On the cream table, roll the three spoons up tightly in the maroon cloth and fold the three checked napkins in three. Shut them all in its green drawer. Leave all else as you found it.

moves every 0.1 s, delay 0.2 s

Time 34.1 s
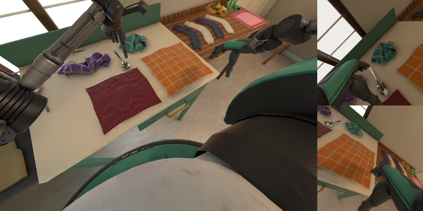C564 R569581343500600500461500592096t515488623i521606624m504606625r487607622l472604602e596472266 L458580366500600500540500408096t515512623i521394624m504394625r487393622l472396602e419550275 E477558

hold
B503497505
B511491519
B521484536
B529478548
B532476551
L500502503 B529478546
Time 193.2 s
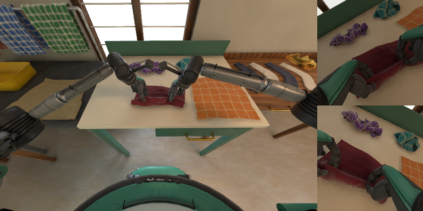C554 R513603334474589463509540591000t516543621i523556624m506556623r490543557l478541551e596547284 L479601337521590462493462408014t516468623i523439625m506438624r490457556l478458551e401563279 E500548

R500499502484500501500m500499500 L501499504484500501500t499502501r500501504l501501503
R500500502484500501500i500498500 L501500503484500501500t499504501i501495501m501495501r500501505l500501504
R500500502484500501500 L500500503484500502500
R500500501489500501500t500503500 L500500502489500501500
Rm500499500 Lt500501500i500498500m500498500r500500502l500500502
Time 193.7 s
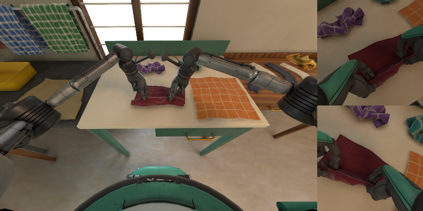C554 R513602335471575440507564576000t516543621i523556624m506556623r490543556l478541551e589546289 L479600337520575437494437423018t515471624i523438625m506437625r490459561l479460555e410561287 E500548

Ri500498499 Lr500500502
Rt501504499i500497499m500498499
Rm500497499 L500500500500500500500r500501501l501500501
L500500500r500501501
hold
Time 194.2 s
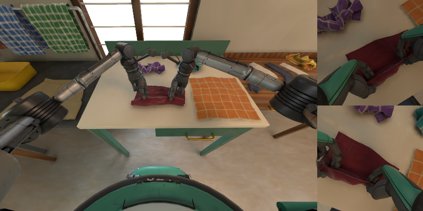C554 R513601335471568433507572569000t516544622i523556624m506556624r490543556l478541551e586547290 L479600338519569430495430429025t515473624i524433625m507433625r490459565l478460558e414560289 E500548

Ri499496499 Lr500500501l500501501
Rt500503499i499497499m500498499 Lt500504500i500496500m500496500
R500500500t500496500i500502500m500503500r500499502l500499501
R501497503502500500500t499492502i500504501m500505501r500498506l501498506 L499496502503500500500
R502488507507499500500t499483502i500512501m500512502l501498505 L499489506507499500500t500503500i500498500m500498500
R502481509512498500500t499490502i500506501m500506502 L498483507511499499500i500498500m500498500
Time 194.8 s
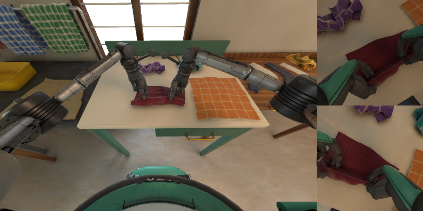C554 R513602335471568433507571570000t516543622i523556624m506555624r490542556l478541551e586547290 L479600337519569430495429429031t515476624i524430625m507430625r490460566l478461560e414560289 E500548

R502480507516497500500t500489501i500508500m500508501r500500502l500500502 L498483505514499499500
R502485504517498500500t500497500i500502500m500501500r500500502 L498487502516499499500
R502491500518498500500t500493500i500507500m500506500l500500502 L499492500516499499500
R502495498518499500500t500498500i500502500m500502500r500500502 L500495498516499499500t500501500i500499500m500499500
R501497497518499500500t500494500i500505500m500506500r500500502l501500502 L500497497517499500500
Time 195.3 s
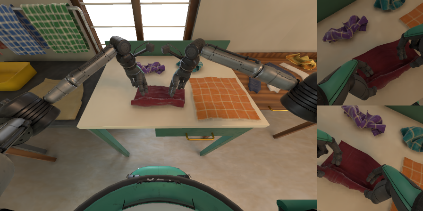C554 R514595339473581447505556583025t515527624i523566625m506567626r490541563l478539557e591544288 L478594341521581445495445417036t515479624i524428625m507427625r490460566l478461560e408559287 E500548

R501497496518499500500t500497500i500502500m500503500 L500497496518499500500
R501497495519499500500t500496500i500504500m500503500 L500498495518500499500
R501498494519499499500m500502500r500499501e515498487 L500498494519500499500t501501500
R500498493519499499500 L500499493519500499500
R500498493519499500500 L500499491519499499500
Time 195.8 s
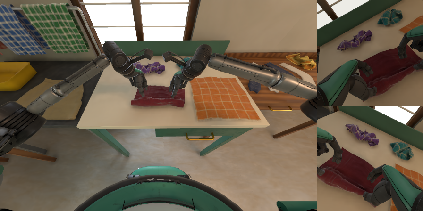C554 R515594338474593476503526596036t514522624i523572626m506572626r490541565l479539559e600544282 L478593340522593472496472404038t514479624i524427625m507427625r490460566l478461560e399561280 E500548

R500499491519500500500 L499500490519499499500
R501500490519500500500 L500500489519500499500i500499500m500499500
R500500489518500499500 L500500488518500499500
R499500489518500499500t501499500 L501500487518500499500e487502481
R499500488517500499500 L501500487517500499500
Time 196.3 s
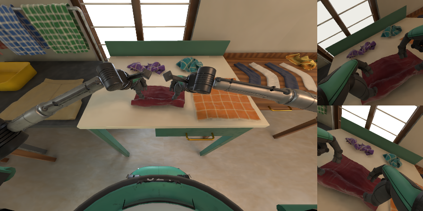C554 R515593336475597505502496600038t514520624i523574626m506574626r490540566l479539560e606545275 L478593338524597502496503400038t515480624i524427625m507426625r490460566l478461560e391563270 E500548

R499501488515501500500 L500500486516500499500
R499500488514501500500 L500500486515500499500
R499500488513501499500e501508495 L500501486513500500500
R499500488512501499500e501507496 L501501487512500500500
R499500491509500500500 L500501489510500500500
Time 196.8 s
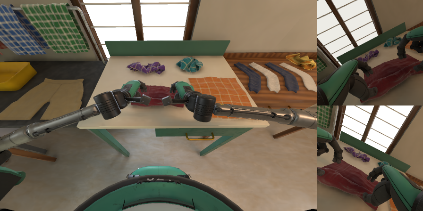C554 R514593331477591535503465594039t515519624i523574626m506574626r490540566l479539560e608551270 L478592332526591533497535406039t515480624i524426626m507426625r490460566l478461560e385565260 E500548

R499500495505500500500 L500500494
hold
hold
hold
L500500500
